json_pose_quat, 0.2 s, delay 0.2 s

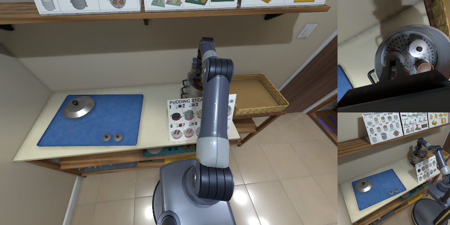R 732 -138 1027, 15 -2 -99, -12 -99 0, 14. Base. Head -6 54. Camera 15 146 1593, 58 -6 -81, -10 -99 0
{"arm": {"position": [0.732, -0.138, 1.027], "rotation": [0.004, 0.995, -0.061, 0.074], "gripper": 0.014}, "base": [0.000, 0.000, 0.000], "head": [-0.101, 0.949]}

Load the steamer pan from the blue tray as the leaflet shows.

{"arm": {"position": [0.732, -0.138, 0.991], "rotation": [0.004, 0.995, -0.061, 0.075], "gripper": 0.000}, "head": [-0.100, 0.949]}
